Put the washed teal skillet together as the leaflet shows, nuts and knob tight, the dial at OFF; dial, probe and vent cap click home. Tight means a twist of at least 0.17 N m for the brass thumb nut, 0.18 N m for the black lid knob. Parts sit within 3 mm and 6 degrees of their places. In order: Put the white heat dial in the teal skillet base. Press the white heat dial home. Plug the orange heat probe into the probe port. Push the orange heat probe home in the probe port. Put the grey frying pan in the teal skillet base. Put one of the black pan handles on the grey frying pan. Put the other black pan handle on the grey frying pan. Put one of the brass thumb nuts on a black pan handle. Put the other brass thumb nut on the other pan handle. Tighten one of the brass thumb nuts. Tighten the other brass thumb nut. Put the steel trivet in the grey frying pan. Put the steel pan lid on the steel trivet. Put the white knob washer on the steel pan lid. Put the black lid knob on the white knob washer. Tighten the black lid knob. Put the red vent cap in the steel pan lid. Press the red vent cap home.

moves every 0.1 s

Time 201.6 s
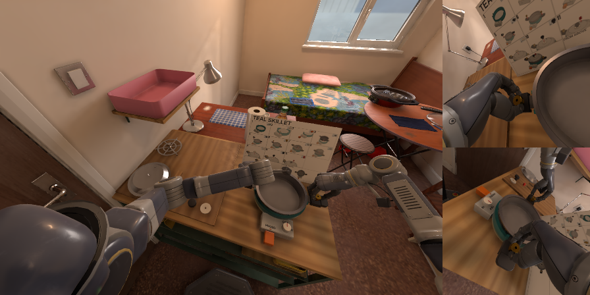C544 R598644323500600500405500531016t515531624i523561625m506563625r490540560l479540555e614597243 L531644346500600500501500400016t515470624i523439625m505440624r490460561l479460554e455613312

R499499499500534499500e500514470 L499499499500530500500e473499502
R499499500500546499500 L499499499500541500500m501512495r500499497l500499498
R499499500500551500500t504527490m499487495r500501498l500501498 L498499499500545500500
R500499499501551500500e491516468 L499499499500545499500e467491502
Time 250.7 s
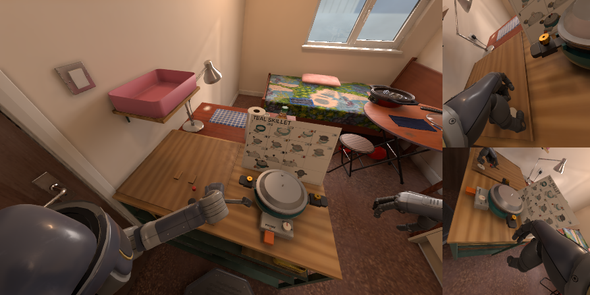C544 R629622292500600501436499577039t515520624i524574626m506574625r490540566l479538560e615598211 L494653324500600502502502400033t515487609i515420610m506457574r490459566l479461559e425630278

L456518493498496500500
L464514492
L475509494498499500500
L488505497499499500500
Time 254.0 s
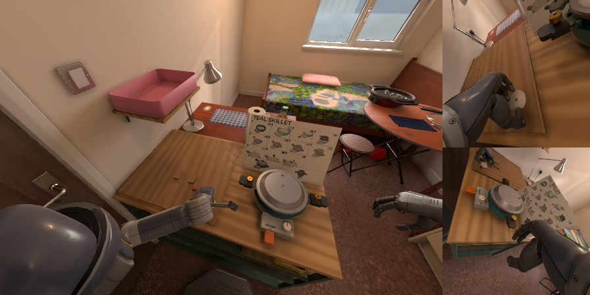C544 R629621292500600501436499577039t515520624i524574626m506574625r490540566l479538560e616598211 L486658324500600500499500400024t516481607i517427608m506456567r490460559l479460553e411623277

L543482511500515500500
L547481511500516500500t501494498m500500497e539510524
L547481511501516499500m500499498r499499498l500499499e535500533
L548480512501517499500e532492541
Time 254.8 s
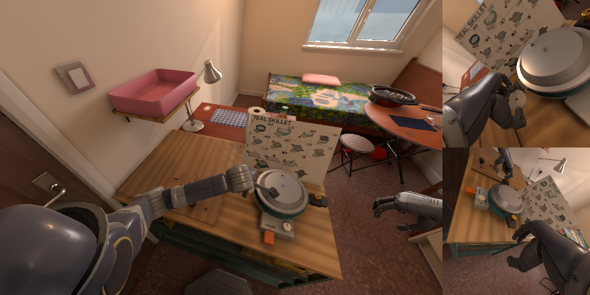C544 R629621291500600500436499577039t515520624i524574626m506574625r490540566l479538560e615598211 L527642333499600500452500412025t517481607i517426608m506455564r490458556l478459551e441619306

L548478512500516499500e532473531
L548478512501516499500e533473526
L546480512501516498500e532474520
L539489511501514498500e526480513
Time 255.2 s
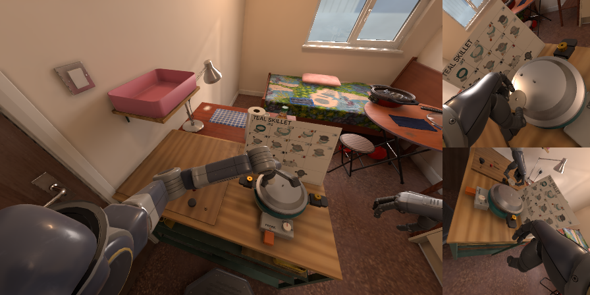C544 R629621291500600500436499577039t515520624i524574626m506574625r490540566l479538560e615598211 L548633337499600500432500426025t517481607i517426608m506455564r490458556l478459551e456607317

L529499509500510499500
L515508505500505499500
L503511503501502499500
L498508500
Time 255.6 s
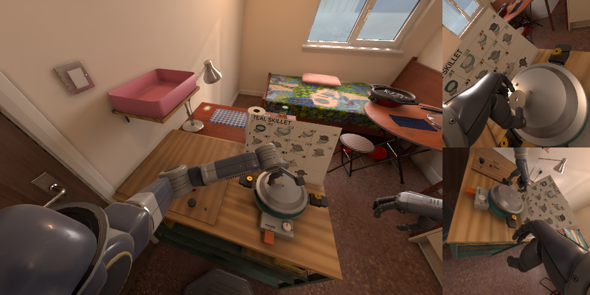C544 R629621291500600501436499577039t515520624i524574626m506574625r490540566l479538560e615598211 L557636340500600500425500434025t517481607i517426608m506455564r490458556l478459551e461605318

hold
hold
L499499500
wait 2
L498499500
L498499501
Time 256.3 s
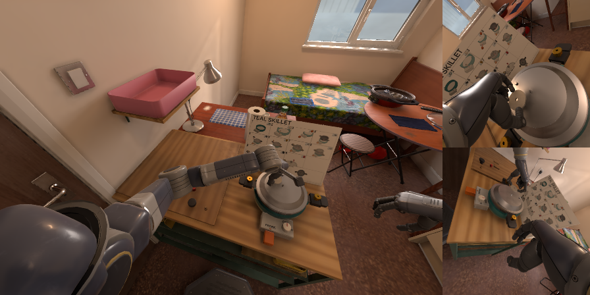C544 R629621291500600500436499577039t515520624i524574626m506574625r490540566l479538560e615598211 L557636340500600500425500434025t517481607i517426608m506455564r490458556l478459551e460605317

hold
hold
L499499499
hold
L504499496
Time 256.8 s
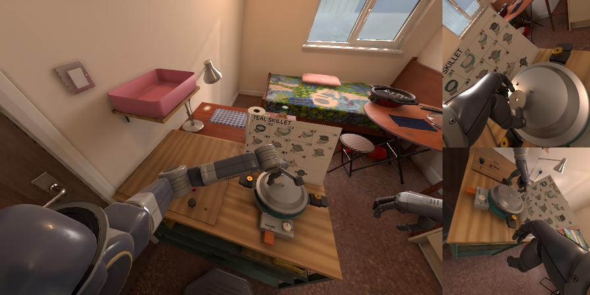C544 R629621291500600501436499577039t515520624i524574626m506574625r490540566l479538560e615598211 L557636340500600500425500434025t517481607i517426608m506455564r490458556l478459551e460605318

L511499490499500499500
L516501487499500498500
L516503488499500498500
L510503491499500498500
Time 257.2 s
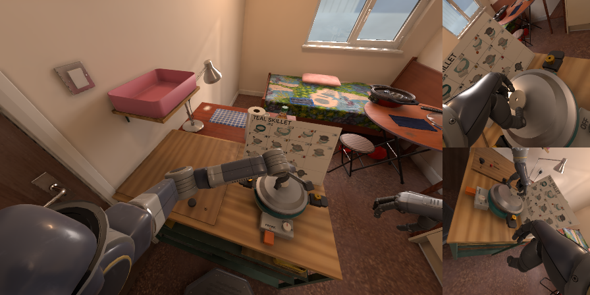C544 R629621291500600501436499577039t515520624i524574626m506574625r490540566l479538560e615598211 L564637335502600499425501434025t517481607i517426608m506455564r490458556l478459551e465605317

L504501495
hold
hold
hold
L498501499
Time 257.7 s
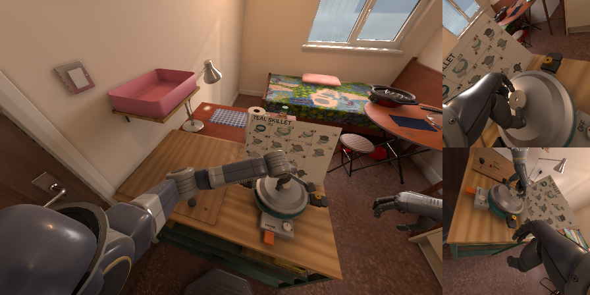C544 R629621291500600501436499577039t515520624i524574626m506574625r490540566l479538560e615598211 L564638335503600498425501434025t517481607i517426608m506455564r490458556l478459551e466606316

L498503500501500500500
L498504500
L498505500
L498506499
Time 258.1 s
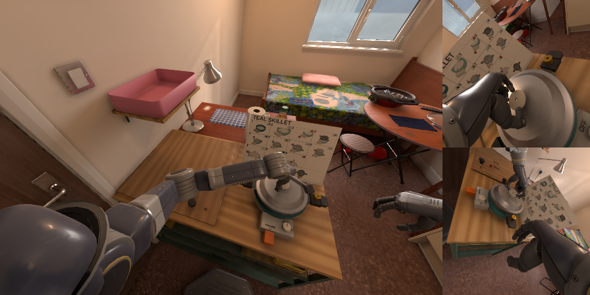C544 R629621291500600501436499577039t515520624i524574626m506574625r490540566l479538560e615598211 L564639335503600499425502434025t517481607i517426608m506455564r490458556l478459551e465606316

L499505499t499494498m500499499r500499499l500499500e500498501
L499505500
L499504500
hold
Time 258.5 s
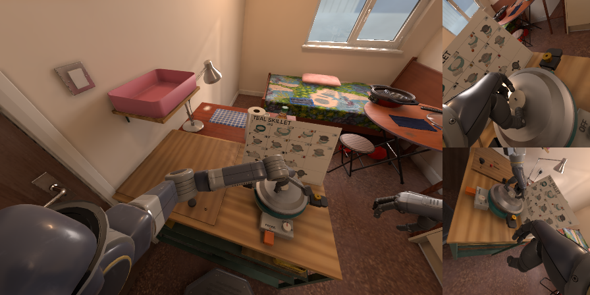C544 R629622291500600501436499577039t515520624i524574626m506574625r490540566l479538560e615598211 L564642335503600499425502434025t516480607i517426608m506454563r490457556l478458551e465607315

hold
hold
L498499499500499500500t500497499i501504499
Lt500499500i500501500
Lt500501500i500499500
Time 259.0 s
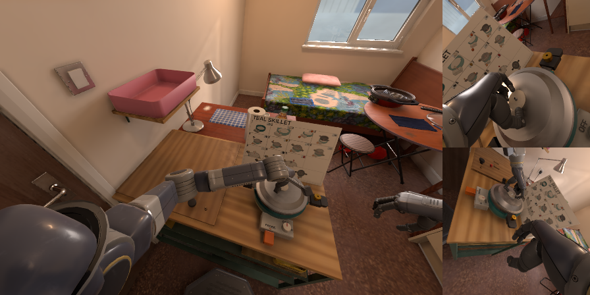C544 R629622291500600501436499577039t515520624i524574626m506574625r490540566l479538560e615598211 L564642335503600499426501433025t516480607i517426608m506454563r490457556l478458551e465607315

L499497500t499503501i499497500
L499489500500501500500t499505502i499496500
L499479499t499505503i499494503m500501505r500501502l500500502
L499475499m500501506r500502506l501502505
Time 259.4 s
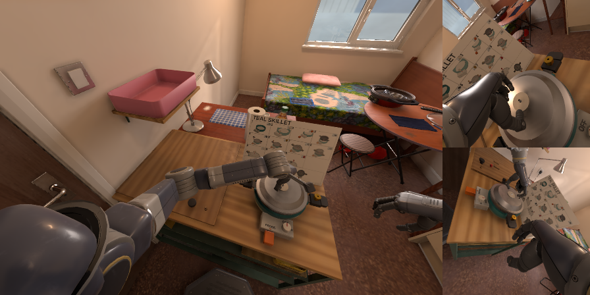C544 R629622291500600500436499577039t515520624i524574626m506574625r490540566l479538560e615598211 L564636335503600499425501434033t515486609i516421610m506455565r490458557l478458552e466605316

L499477499m500500506r500501505l501503505
L499486499t500501500m500500506r500501503l501502505
Lm500501505r500502503l500500503
Li500500499m500501504r500502503l500500502
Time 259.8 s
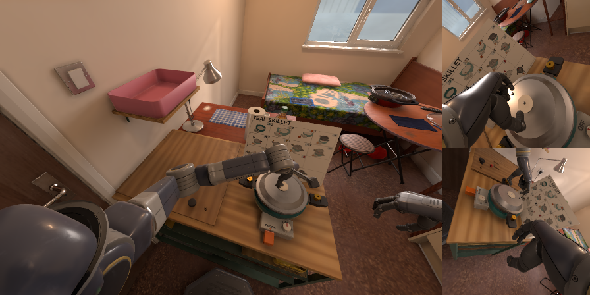C544 R629622291500600501436499577039t515520624i524574626m506574625r490540566l479538560e615598211 L564632335503600499425501434034t515487610i516420611m506456573r490460563l478460558e467603318

Lr500501503l500500502
hold
Lt501501503i500497505m500500505r500499501
Lt503508510i502489512m499496523r500499501
Lt501517513i505481513m499477542r500499501
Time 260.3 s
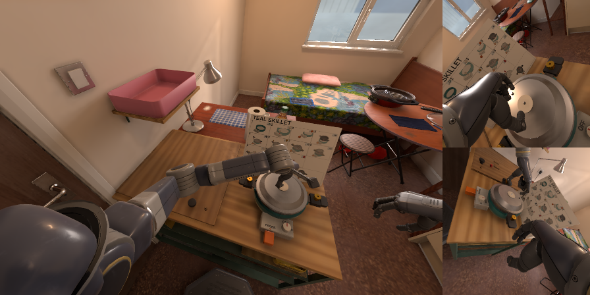C544 R629622291500600501436499577039t515520624i524574626m506574625r490540566l479538560e615598211 L564632335503600499425501434038t516489614i516415616m506457581r490460565l478461559e467603318

Lt500522510i505480508m500446544
Lt498517504i506490503m501444527r500500501
Lt499508500i504495500m501463508
Lt499503499m501483500
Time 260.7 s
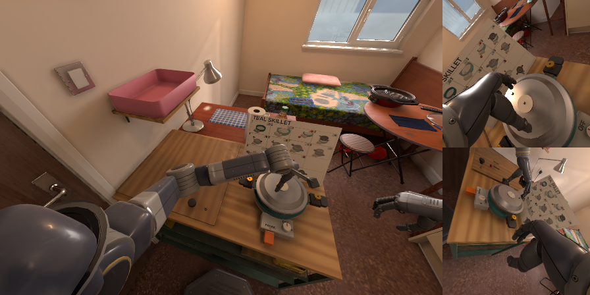C544 R629622291500600501436499577039t515520624i524574626m506574625r490540566l479538560e615598211 L564632335503600499425501434096t516511623i523396625m506400625r490460566l478461559e467603318

hold
hold
hold
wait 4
L493493499501498500500t500491502i500506501m500504500
